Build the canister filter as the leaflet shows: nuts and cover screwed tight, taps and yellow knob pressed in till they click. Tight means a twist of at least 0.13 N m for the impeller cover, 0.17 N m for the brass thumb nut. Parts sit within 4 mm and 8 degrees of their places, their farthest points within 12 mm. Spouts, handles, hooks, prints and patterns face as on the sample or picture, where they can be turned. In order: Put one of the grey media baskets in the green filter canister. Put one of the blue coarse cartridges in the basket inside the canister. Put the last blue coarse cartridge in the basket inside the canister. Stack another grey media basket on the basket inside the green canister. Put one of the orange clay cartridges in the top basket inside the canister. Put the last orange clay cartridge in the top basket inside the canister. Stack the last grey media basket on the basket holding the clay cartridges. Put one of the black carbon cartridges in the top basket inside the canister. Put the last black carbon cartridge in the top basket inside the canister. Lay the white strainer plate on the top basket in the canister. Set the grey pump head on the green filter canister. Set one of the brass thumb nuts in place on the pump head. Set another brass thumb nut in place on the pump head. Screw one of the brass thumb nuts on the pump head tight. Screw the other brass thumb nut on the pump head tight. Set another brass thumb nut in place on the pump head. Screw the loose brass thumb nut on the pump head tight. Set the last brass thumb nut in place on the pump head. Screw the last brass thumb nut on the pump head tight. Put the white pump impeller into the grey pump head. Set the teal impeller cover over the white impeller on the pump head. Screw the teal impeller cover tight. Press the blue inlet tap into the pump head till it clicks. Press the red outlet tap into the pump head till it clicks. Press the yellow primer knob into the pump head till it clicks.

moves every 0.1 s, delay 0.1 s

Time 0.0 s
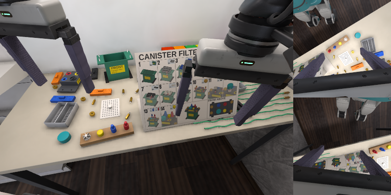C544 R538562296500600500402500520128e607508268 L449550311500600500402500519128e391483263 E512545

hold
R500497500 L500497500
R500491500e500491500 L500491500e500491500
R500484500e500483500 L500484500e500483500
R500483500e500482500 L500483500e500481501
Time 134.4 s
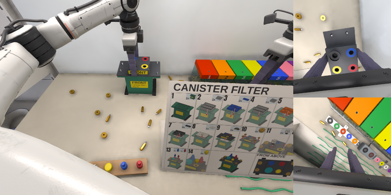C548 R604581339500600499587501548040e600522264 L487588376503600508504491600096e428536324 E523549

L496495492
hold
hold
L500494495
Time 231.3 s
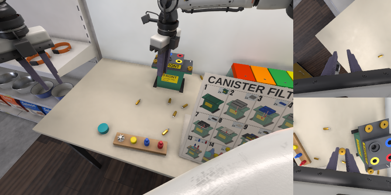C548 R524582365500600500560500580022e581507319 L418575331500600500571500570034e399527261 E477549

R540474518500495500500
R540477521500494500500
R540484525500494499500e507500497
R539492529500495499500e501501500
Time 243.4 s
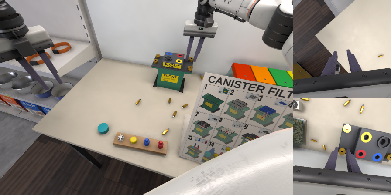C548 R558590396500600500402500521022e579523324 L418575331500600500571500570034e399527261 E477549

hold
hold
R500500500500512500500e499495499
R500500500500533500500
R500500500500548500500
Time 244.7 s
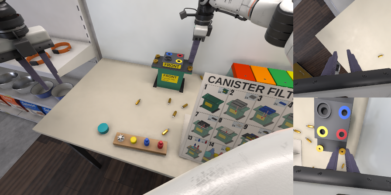C548 R558590395500600499546500589022e579521323 L418575331500600500571500570034e399527261 E477549

R499500500501553500500
R499500501501553500500
R499500501501553501500
R499500501501553501500
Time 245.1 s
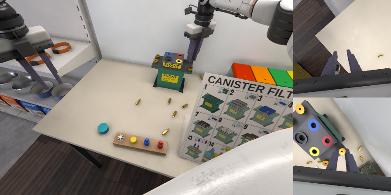C548 R558590395500600500598500518022e579519323 L418575331500600500571500570034e399527261 E477549

R499500501500553500500
R499500501500540500500
R499500501500520501500
hold
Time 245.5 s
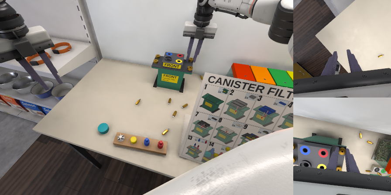C548 R558590395502600501596499472022e579519323 L418575331500600500572500570034e399527261 E477549

R500500501499501502500
hold
hold
hold
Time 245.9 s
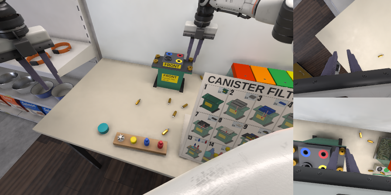C548 R558590396501600504595501470022e580519323 L418575331500600500572500570034e399527261 E477549

hold
hold
R499500499498500500500
hold
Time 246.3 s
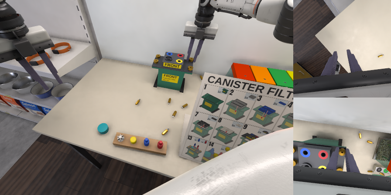C548 R558590396501600504596500471022e582518322 L418575331500600500572500570034e399527261 E477549

hold
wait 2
R498500500500500501512
hold
hold
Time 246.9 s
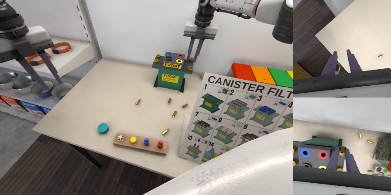C548 R558590395501600502596500471022e581518322 L418575331500600500571500570034e399527261 E477549

hold
hold
hold
R502500500500499500500
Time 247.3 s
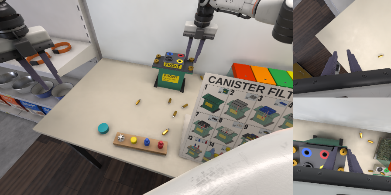C548 R558590395500600502596500471034e581518322 L418575331500600500571500570034e399527261 E477549

R501500500500483500500
R500499501500462500500
R500500500500451500500
R501500500500449499500
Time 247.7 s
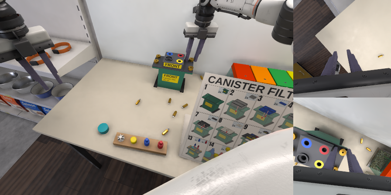C548 R558590395499600502598501518034e581519322 L418575331500600500571500570034e399527261 E477549

R501500500500448499500
R500500500500448500500
R500500500500449500500
R500500500500449500500
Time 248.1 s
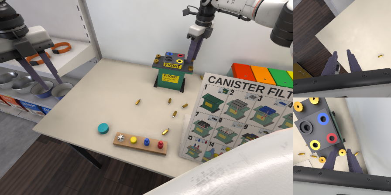C548 R558590395498600501549500587034e582521323 L418575331500600500571500570034e399527261 E477549

R500500500500448500500
R499500500500448500500
R500500501500449499500
R500500500500449499500e493500503
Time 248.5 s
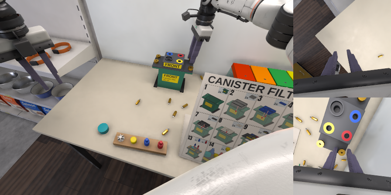C548 R558590396498600500482500598034e580523323 L418575331500600500571500570034e399527261 E477549

R500500500499448500500
R500500500500448500500
R500501500500449499500
R501500500500450499500
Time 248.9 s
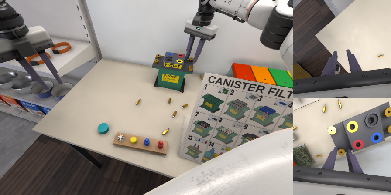C548 R558590396499600498418500557034e578523324 L418575331500600500571500570034e399527261 E477549

R499500500500466500500
R500500500500487500500
hold
R500500500500500500466
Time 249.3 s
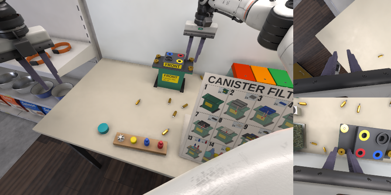C548 R558590395499600498404500529034e577523324 L418575331500600500571500570034e399527261 E477549

hold
hold
hold
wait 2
R498500501500502500500
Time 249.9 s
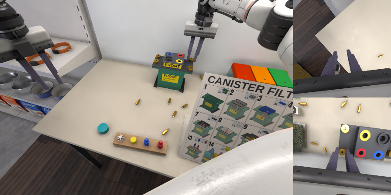C548 R558590395500600498404500529022e577524324 L418575331500600500571500570034e399527261 E477549

R498500501500518500500
R498500501500538500500
R498500501500549501500
R498500501501552501500e505495499
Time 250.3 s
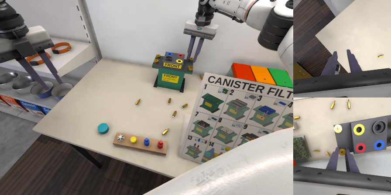C548 R558590395499600498429501570022e578523324 L418575331500600500571500570034e399527261 E477549

R498500501501553500500
R498500501501553501500
R498500501501553501500
R498500501501553501500
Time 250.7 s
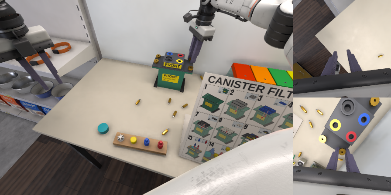C548 R558590395498600499500501600022e580522323 L418575331500600500571500570034e399527261 E477549

R498500501501553501500
R498500501501552501500
R498500501501552500500
R498500501501553500500e501495499
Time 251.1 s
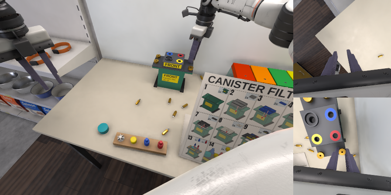C548 R558590395498600501571500570022e581521323 L418575331500600500571500570034e399527261 E477549

R498500501501553500500
R498500501501552500500
R498500502501552500500
R498500502501551500500e496495500
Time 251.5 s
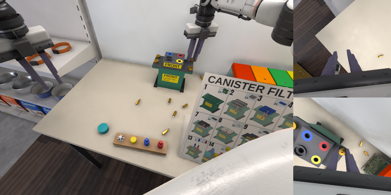C548 R558590395500600502600500498022e581520323 L418575331500600500572500570034e399527261 E477549

R498500502501535500500
R498500501501514500500
hold
hold
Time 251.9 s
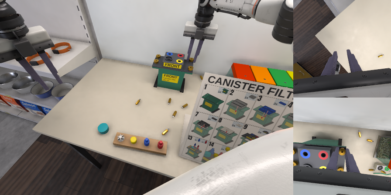C548 R558590395501600502594499467022e581518323 L418575331500600500572500570034e399527261 E477549

R498500501500500501512
hold
hold
hold
hold
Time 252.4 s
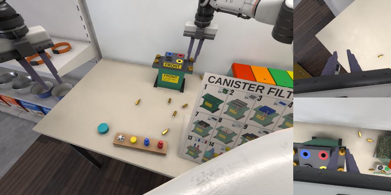C548 R558590395501600502594500467032e580519323 L418575331500600500571500570034e399527261 E477549

hold
R501500500500498500500
R501500500500482500500
R500500500500462500500
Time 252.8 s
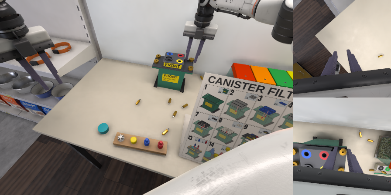C548 R558590395501600502596500471034e581519322 L418575331500600500571500570034e399527261 E477549

R500500500500451500500
R500500500500449500500
R500500500500449499500
R500500500500448499500
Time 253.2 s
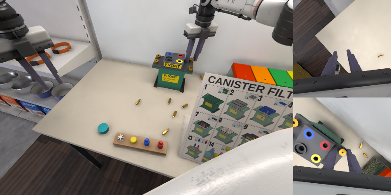C548 R558590395499600502586500551034e582520322 L418575331500600500571500570034e399527261 E477549

R500500500500448500500
R500500500500449500500
R500500500499449500500
R500500500499448500500e493500501
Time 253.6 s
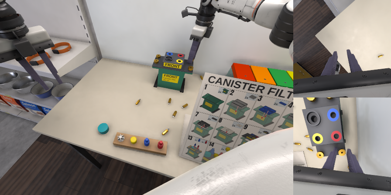C548 R558590395498600501534500594034e581522323 L418575331500600500571500570034e399527261 E477549

R500500500500448500500
R500500501500449499500
R500500500500449499500
R500500500500448500500
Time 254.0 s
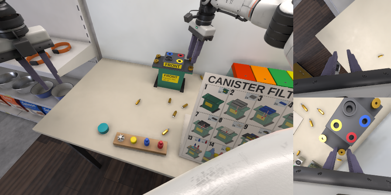C548 R558590396498600499458500591034e578522324 L418575331500600500571500570034e399527261 E477549

R500500500500448500500
R500500500500450500500
R500500500500467500500
R500500500500487499500
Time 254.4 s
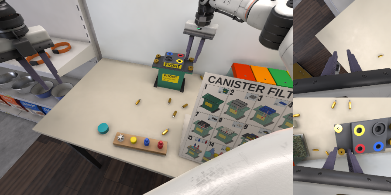C548 R558590396499600498407500538034e578523324 L418575331500600500571500570034e399527261 E477549

hold
R500500500500500500466
hold
hold
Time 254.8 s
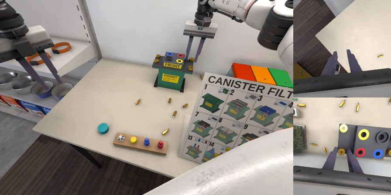C548 R558590395499600498405500532033e577523324 L418575331500600500572500570034e399527261 E477549

hold
R498500501500502500500
R498500501500518500500
R498500501500539500500
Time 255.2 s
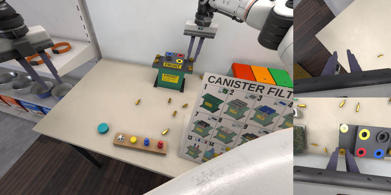C548 R558590395500600498407500537022e577523324 L418575331500600500572500570034e399527261 E477549

R498500501500550501500
R498500501501552501500
R498500501501552501500e506494498
R498500501501552501500
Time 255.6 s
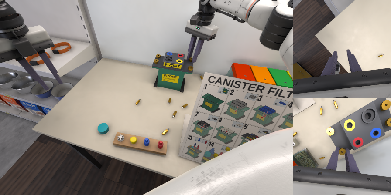C548 R558590395498600498456501590022e579522324 L418575331500600500572500570034e399527261 E477549

R498500501501553501500
R498500501501553501500
R498500501501553501500
R498500501501552500500
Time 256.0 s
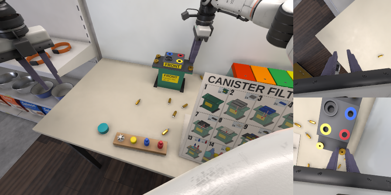C548 R558590395498600500533501594022e581521323 L418575331500600500571500570034e399527261 E477549

R498500501501552500500
R498500501501553500500
R498500502501553500500
R498500502501552500500e498494499
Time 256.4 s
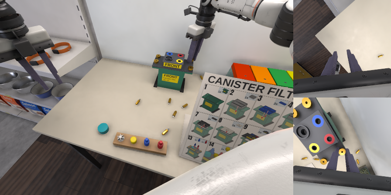C548 R558590395499600501591500542022e581520323 L418575331500600500571500570034e399527261 E477549

R498500502501552500500
R498500502501551500500
R498500502501535500500
R498500502501515501500
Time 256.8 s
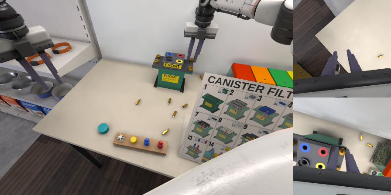C548 R558590395501600502595499470022e580519323 L418575331500600500572500570034e399527261 E477549

hold
hold
R498500502501500501512
hold
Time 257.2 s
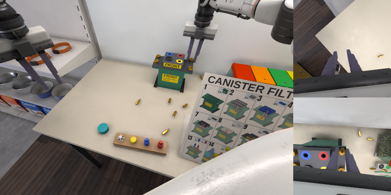C548 R558590395501600502593499463022e580519323 L418575331500600500571500570034e399527261 E477549

hold
hold
R500500499500498500500
R501500499500482500500
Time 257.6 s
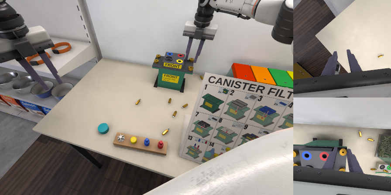C548 R558590395501600503595500468034e581519323 L418575331500600500571500570034e399527261 E477549

R500500500500462500500
R500500500500451500500
R500500500500449500500
R500501500500449499500
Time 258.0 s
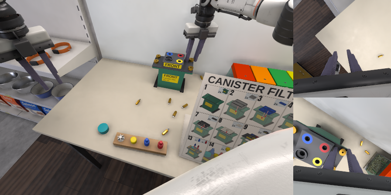C548 R558590395499600503595500530034e582520322 L418575331500600500571500570034e399527261 E477549

R500500500500449499500
R500500500499448500500
R501500500499448500500
R500500500500449500500e496500502
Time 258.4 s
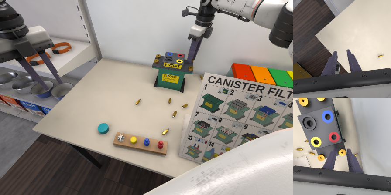C548 R558590395498600501546501589034e581522323 L418575331500600500571500570034e399527261 E477549

R500500501500449500500
R500500501500448500500
R500500500500448500500
R500500500500449499500
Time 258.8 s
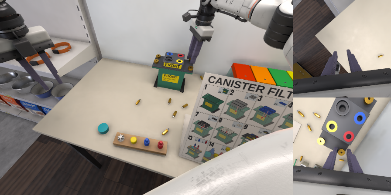C548 R558590396497600499470500595034e579522324 L418575331500600500571500570034e399527261 E477549

R500500500500449499500
R500500500500448500500
R500500500500450500500
R500500500500466500500
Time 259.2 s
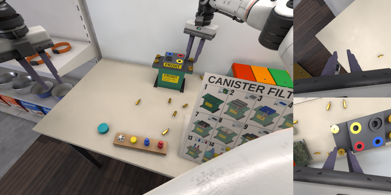C548 R558590396499600498409500541034e578524324 L418575331500600500571500570034e399527261 E477549

hold
hold
R500501500500500499466
hold
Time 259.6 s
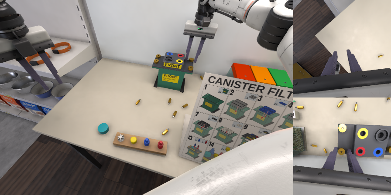C548 R558590396499600498407500536034e577524324 L418575331500600500572500570034e399527261 E477549

R500500500500500500500
hold
hold
hold
R498500500500501501500
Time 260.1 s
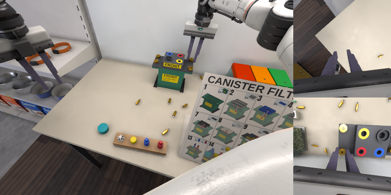C548 R558590395500600497407501536022e577524324 L418575331500600500571500570034e399527261 E477549

R498500500500518501500
R498500501500539501500
R498500501501550501500e504495499
R498500501501552501500
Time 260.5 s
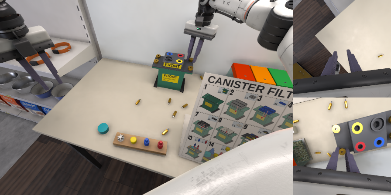C548 R558591395499600498434501575022e578523324 L418575331500600500571500570034e399527261 E477549

R498500501501552501500
R498500501501553501500
R497500501501553501500
R497500501501552501500
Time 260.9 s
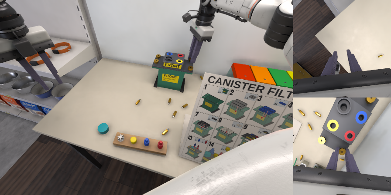C548 R558591395498600499508501600022e580522323 L418575331500600500572500570034e399527261 E477549

R497500501501552501500
R497500501501553501500
R497500502501553501500
R497500502501552500500e500493497
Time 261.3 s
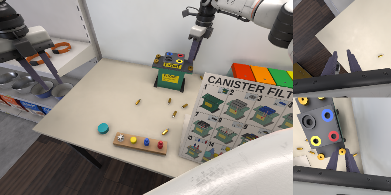C548 R558591395499600501577501564022e581521323 L418575331500600500571500570034e399527261 E477549

R498500502501552500500
R498500502501553500500
R498500502502553500500
R498500502502551500500
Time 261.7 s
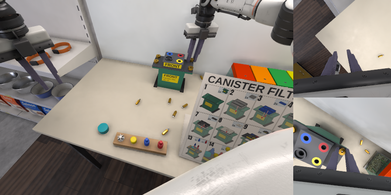C548 R558590395500600502600500491022e581519323 L418575331500600500571500570034e399527261 E477549

R498500502501535500500
R498500502500515500500
hold
hold
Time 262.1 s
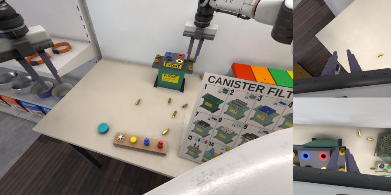C548 R558591395502600502593499462022e580519323 L418575331500600500571500570034e399527261 E477549

R499500502501502501512
R500500502501499501500
R500500502500480500500
R500500502500460500500
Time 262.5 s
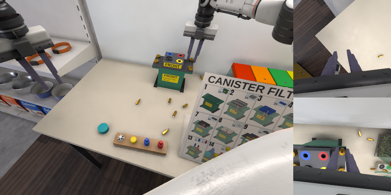C548 R558590396501600502596500473029e581519323 L418575331500600500572500570034e399527261 E477549

R500500501500450500500
R501500499499449500500
R500500499499449500500
R500500500500448500500
